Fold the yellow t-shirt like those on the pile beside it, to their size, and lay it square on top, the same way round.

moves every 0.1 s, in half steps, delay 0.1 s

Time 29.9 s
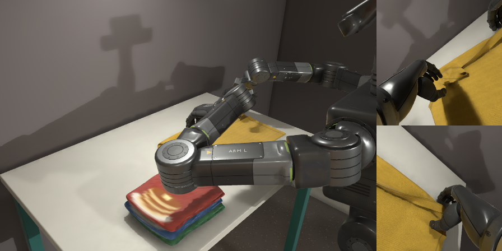C529 R546646555504600496429505570066t515506624i521587625m504587625r488588622l472590609e640604554 L515635494485598514570521431030t515476624i521431625m504430625r487430622l472428609e497606404

R519500489
R521500488
R521500488
R523500487
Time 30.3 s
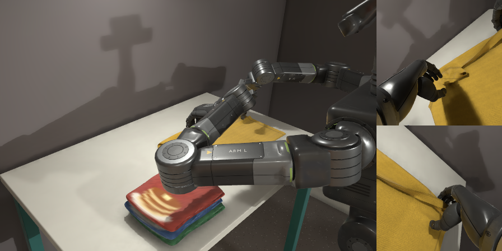C529 R550647553504600496429505570066t515506624i521587625m504587625r488588622l472590609e643604555 L515635494485598514570521431030t515476624i521431625m504430625r487430622l472428609e497606404

R527500487
R531500490
R532502489501500502500
R532502489
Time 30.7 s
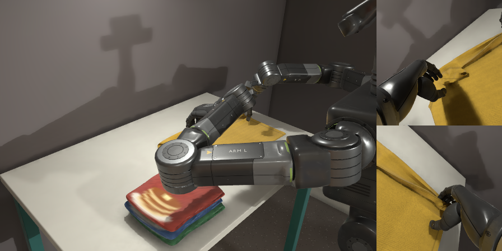C529 R556647550503600497429505570066t515506624i521587625m504587625r488588622l472590609e648604555 L515635494485598514570521431030t515476624i521431625m504430625r487430622l472428609e497606404

R534502488
R534500488503500501500
R533500486
R533500482
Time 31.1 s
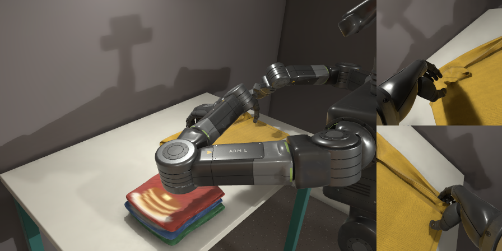C529 R562648548502600498429503570066t515506624i521587625m504587625r488588622l472590609e654605555 L515635495485598514570521431030t515476624i521431625m504430625r487430622l472428609e497606404

R533500482500500500500
R532500483
R531500481501500502500
R529496477
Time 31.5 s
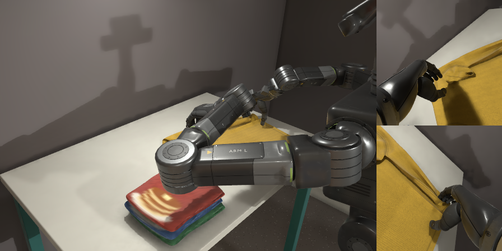C529 R570649544501600499429502570066t515506624i521587625m504587625r488588622l472590609e661605555 L515635495485598514570521431030t515476624i521431625m504430625r487430622l472428609e497606404

R527492474
R525486474503500501500
R523480478
R517476481503498501500
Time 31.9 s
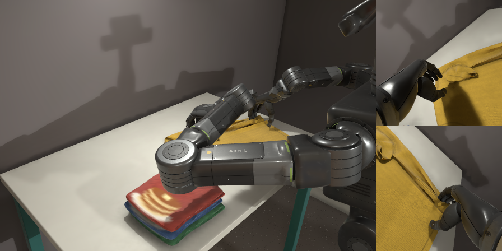C529 R574647540500600500429500570066t515506624i521587625m504587625r488588622l472590609e664604555 L515635495485598514570521431030t515476624i521431625m504430625r487430622l472428609e497606404

R515476484501500502500
R512474488502500504500
R509472491504500505500
R505472493
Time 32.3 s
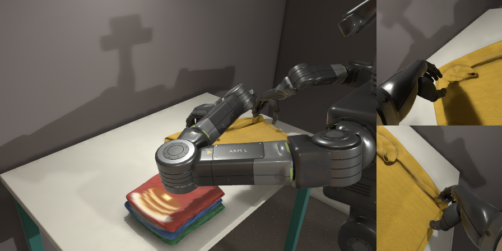C529 R577642537498600501429498570066t515506624i521587625m504587625r488588622l472590609e666603555 L515635495485598514570521431030t515476624i521431625m504430625r487430622l472428609e497606404

R503474496504500503500
R503480496
hold
hold
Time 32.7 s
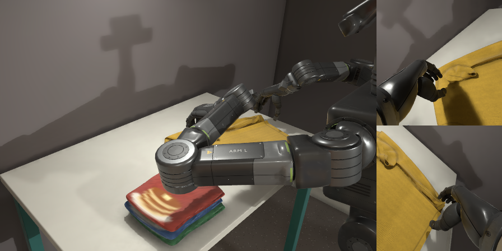C529 R577638537496600503429495570066t515506624i521587625m504587625r488588622l472590609e666601555 L515635495485598514570521431030t515476624i521431625m504430625r487430622l472428609e497606404

hold
hold
B497502497
B488508486
B475517471
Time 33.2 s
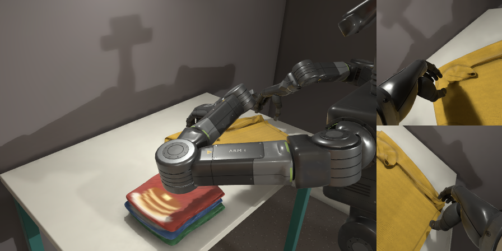C529 R578638537497600503429496570066t515506624i521587625m504587625r488588622l472590609e667601555 L515635495485598514569520431030t515476624i521431625m504430625r487430622l472428609e497606404

B463525459
B455531451
B452534447
L498502501 B454533447
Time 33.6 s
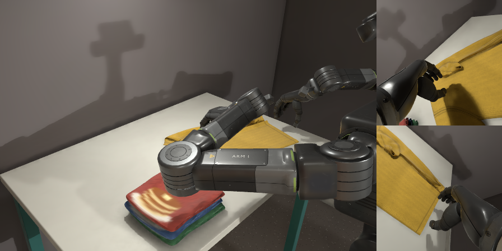C529 R599638519497600504440495580066t515506624i521587625m504587625r488588622l472590609e689601525 L531635487487598517559521422030t515476624i521431625m504430625r487430622l472428609e499606401

B461528454
R497504508500500500500 B469521464
B481512479
R501500502
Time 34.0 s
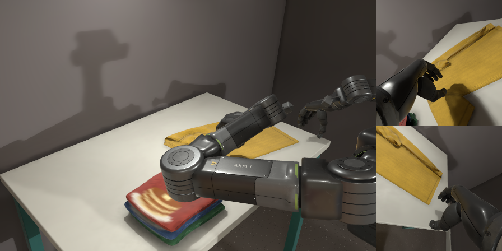C529 R611637505497600505449494586066t515506624i521587625m504587625r488588622l472590609e702601501 L540635480489598518550521416030t515476624i521431625m504430625r487430622l472428609e500607399

hold
hold
R500498500
hold
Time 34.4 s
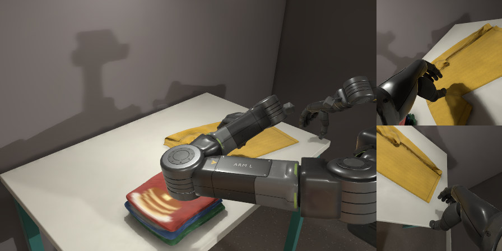C529 R611638507497600504449495586066t515506624i521587625m504587625r488588622l472590609e702601501 L540636482489598517550520416030t515476624i521431625m504430625r487430622l472428609e500607399

hold
hold
hold
R495498503t500504500i500498500m500498500r500498500l500499500 L502500490t500498500i500502500m500501500r500502500l500502500
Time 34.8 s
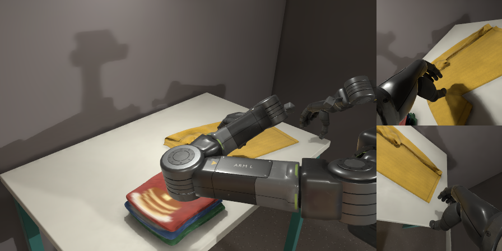C529 R611638506497600505449495586066t515506624i521587625m504587625r488588622l472590609e702601501 L540635481489598518550521416030t515476624i521431625m504430625r487430622l472428609e500606399

R488498503t500509500i500492500m500492500r500493500l500493500 L502502481497500499500t500496500i500504500m500504500r500505500l500505500
R483500506t500513500i500488500m500488500r500489500l500489500 L503504474496500497500t500496500i500504500
R482502509t500512500i500488500m500488500r500488500l500489500 L503506470496500495500t500496500i500503500m500504500
R480502510t500510500i500488500m500488500r500488500l500489500 L504508467494500496500m500499500
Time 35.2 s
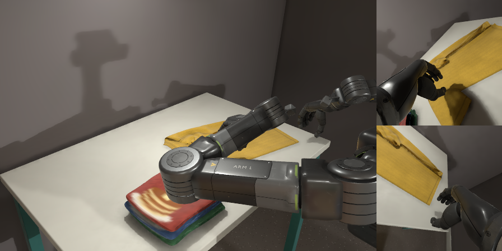C529 R609638508497600504449495586047t515516624i521578625m504578625r488580622l473581609e700601502 L541636478490598516550519416023t515472624i521434625m504433625r487435622l472432609e499607397

R478504510500500500500t500509500i500488500m500488500r500487500l500488500 L503510465494500496500t501488497i500506498m500502499
R477506511t500509500i500495500m500495500r500494500 L503512465494500496500t500499500i500501500m500500501
R477508511499500498500t500502500i500495500m500495500r500494499l500495500 L503514465494500496500t501492498i500504499m500503500
R477510511t500503500l500498500 L503514465491500495500t499506502i500497501m500500501
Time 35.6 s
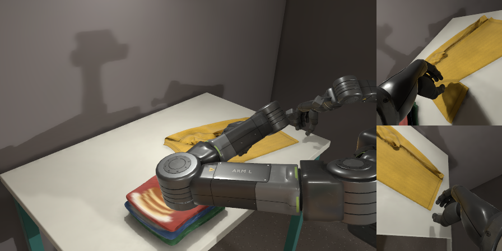C529 R604640510498600504449495586025t515527624i521567626m504567625r488567622l472568609e696602504 L542639471493599512551514415015t516466623i521438624m504434625r487435622l472433609e498608393

R478510510497500499500m500498500 L504516467491500495500m500501500
R480512510t501511497i500494498m500497498r500499500 L502518468491500495500
R480516510t500501500i500499500m500499500 L503520470493500495500
R482520509500502500500t500500501i500501500m500501500 L502520472493500495500t500501500
